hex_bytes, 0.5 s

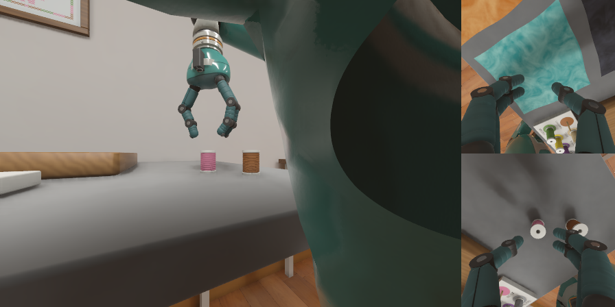R -44 -49 307, 1 100 0, 95 -1 -31, 47, tips 0 -33 146, 12 32 146, -12 32 146. L -651 -83 -56, 0 100 1, 14 -1 99, 43, tips 0 31 145, 12 -30 146, -12 -30 147. Base. Head -43 0. Camera 38, 0 0 100, 100 0 0

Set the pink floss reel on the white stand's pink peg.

7FB7EA983800800800A808008147FE8007E88018007E9801800800800800800800A73800800800800800800800800800800800800800800
